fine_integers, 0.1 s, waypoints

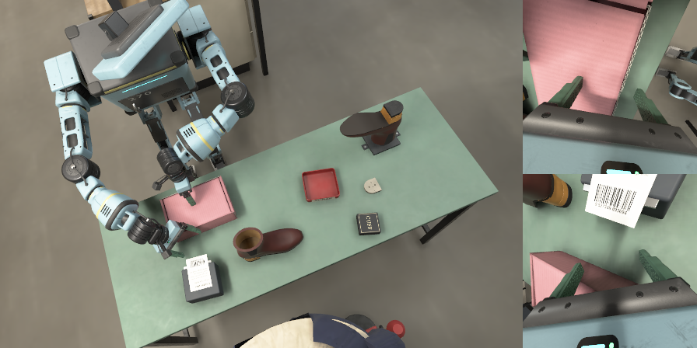R 702 -67 57, 19 48 -86, 43 -82 -36, 100. L 522 -5 82, 16 0 -99, -99 1 -16, 92. Base. Camera 1157 187 1376, -42 6 -91, 36 93 -10
70171,-6744,5733,-26055,-5387,-4095,10012,52229,-453,8229,-21291,21479,-1745,9241,0,0,0

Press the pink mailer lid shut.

70531,-7092,6433,-26050,-5386,-4090,10012,52151,-443,8932,-21371,21571,-1540,9219,-24,-28,-2
